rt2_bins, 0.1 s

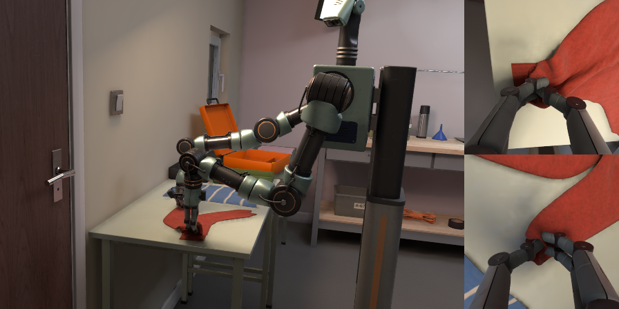R 614 -46 15, -6 7 -100, 40 92 4, 0, tips 0 -5 140, 12 7 143, -12 7 143. L 476 193 29, 2 -12 -99, 20 -97 12, 0, tips 0 -2 142, 12 3 144, -12 -12 145. Base. Camera -57 1409 538, 31 -93 -19, -94 -33 5

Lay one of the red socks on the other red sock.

0 129 129 128 128 128 128 255 128 128 128 128 128 128 128 128 128 128 128 128 128 128 128 255 128 128 128 128 128 128 128 128 128 128 128 128
